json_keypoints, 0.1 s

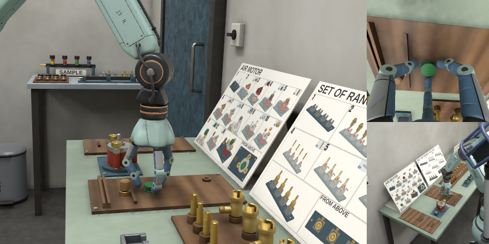R 412 -150 19, 0 0 -100, 90 -43 0, 44, tips 0 -30 146, 26 15 147, -26 15 147. Base. Camera 225 -1052 364, 27 94 -22, 96 -26 4
{"arm": {"points": [412.6, -149.4, 138.7, 383.5, -136.1, 18.7, 441.1, -163.5, 18.7], "thumb": [0.0, -29.9, 146.5], "index": [25.6, 14.9, 146.5], "middle": [-26.0, 15.1, 146.6]}, "base": [0.0, 0.0, 0.000]}

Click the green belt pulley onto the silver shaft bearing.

{"arm": {"points": [412.5, -149.4, 134.0, 383.7, -136.3, 14.0, 441.0, -163.6, 14.0], "thumb": [0.0, -29.5, 146.6], "index": [25.9, 14.8, 146.5], "middle": [-26.1, 15.1, 146.6]}, "base": [0.0, 0.2, 0.000]}
